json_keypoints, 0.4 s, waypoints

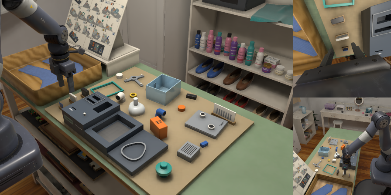R 414 145 104, 0 0 -100, 3 -100 0, 60. Base. Camera -80 -790 716, 59 58 -56, 69 -72 -2
{"arm": {"points": [413.8, 145.8, 223.7, 412.5, 185.1, 103.5, 414.6, 105.5, 103.9]}, "base": [0.0, 0.0, 0.000]}

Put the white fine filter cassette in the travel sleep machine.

{"arm": {"points": [414.4, 145.1, 207.7, 413.2, 184.7, 87.6, 415.3, 105.1, 87.7]}}
